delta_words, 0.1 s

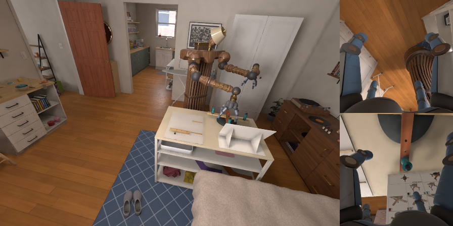R 665 786 1264, 0 100 0, 47 0 -88, 172, tips 0 -95 179, 146 0 157, 0 96 179, -146 0 157. L 1246 711 2050, 0 100 0, 6 0 -100, 195, tips 0 110 179, 110 0 179, 0 -110 179, -110 0 179. Base. Camera 1790, 3 53 85, 100 -6 0

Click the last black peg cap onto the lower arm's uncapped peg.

R left 54 down 2 near 10 ccw 2 close 13t500504500i500500500m500489500r500500500 L left 1 B500500500
